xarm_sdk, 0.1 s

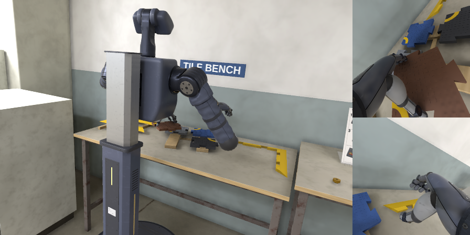R 575 -200 183, 50 2 -87, 76 -48 43, 70, tips 15 4 124, 21 89 125, 4 89 126, -12 89 121, -28 91 108. L 442 118 90, 0 -5 -100, -92 40 -2, 96, tips 17 28 114, 21 -117 117, 4 -120 118, -12 -124 110, -28 -107 100. Base. Camera -860 -682 530, 85 48 -24, 50 -86 6
right.set_servo_cartesian([574.6, -199.5, 183.3, 153.7, -14.9, 64.8])
right.set_gripper_position(618)
right.move_thumb(14.8, 4.2, 124.4)
right.move_index(20.6, 88.9, 125.3)
right.move_middle(4.0, 89.0, 125.5)
right.move_ring(-12.4, 89.4, 121.5)
right.move_little(-27.7, 91.2, 108.3)
left.set_servo_cartesian([442.4, 118.1, 90.1, -179.0, -2.9, -113.4])
left.set_gripper_position(850)
left.move_thumb(16.6, 28.0, 113.8)
left.move_index(21.2, -117.3, 117.1)
left.move_middle(4.3, -120.3, 117.7)
left.move_ring(-11.7, -124.5, 109.7)
left.move_little(-27.5, -106.9, 100.5)
base.move(0.0, 0.0, 0.0)

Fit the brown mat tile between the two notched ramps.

right.set_servo_cartesian([574.4, -199.7, 183.3, 153.7, -14.9, 64.8])
right.move_index(20.5, 89.1, 125.3)
right.move_middle(4.1, 89.2, 125.5)
right.move_ring(-12.4, 89.6, 121.5)
right.move_little(-27.6, 90.5, 108.2)
left.set_servo_cartesian([454.1, 145.6, 91.3, -179.2, -2.7, -104.5])
left.move_thumb(11.8, 14.1, 119.2)
left.move_index(21.1, -90.3, 125.1)
left.move_middle(4.4, -102.3, 121.7)
left.move_ring(-11.4, -118.1, 113.0)
left.move_little(-28.3, -109.5, 98.3)
